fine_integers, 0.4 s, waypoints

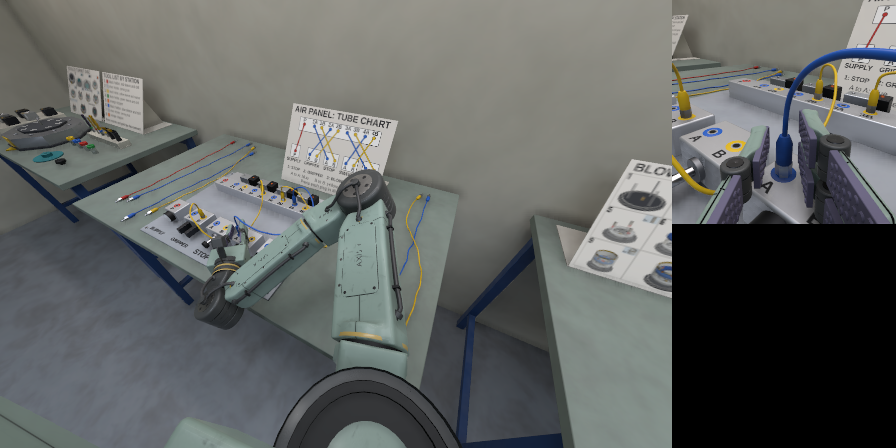R 578 427 900, 87 48 -7, 48 -87 3, 22. Base. Camera 234 25 1354, 69 21 -69, 30 -95 0
57792,42715,89969,-20207,-5528,-18913,2203,0,0,0

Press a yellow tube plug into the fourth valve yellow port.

54909,41065,92687,-22056,-5998,-17064,2205,7,0,0
